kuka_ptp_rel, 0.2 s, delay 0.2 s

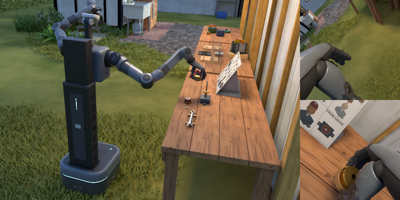R joints -28 62 62 93 38 -93 39, 217 -808 1008, 0 -1 -100, 18 -98 1, 50, tips 16 13 124, 26 79 125, 6 80 125, -13 41 57. L joints 98 70 -50 101 85 -99 52, 578 183 1253, 0 0 -100, -100 -1 0, 96, tips 17 13 122, 29 -106 123, 6 -107 125, -18 -107 121. Torso joints 567. Base. Camera -1837 -1078 1719, 87 27 -41, 31 -95 4

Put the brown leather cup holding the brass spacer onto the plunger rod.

R: PTP_REL {A1 -0.03, A2 3.46, A3 1.73, A4 -8.83, A5 0.94, A6 3.11, A7 -5.14}
R: GRIP(35.0)
L: PTP_REL {A1 -0.09, A2 0.05, A3 -0.01, A4 -0.08, A5 0.00, A6 0.09, A7 -0.12}
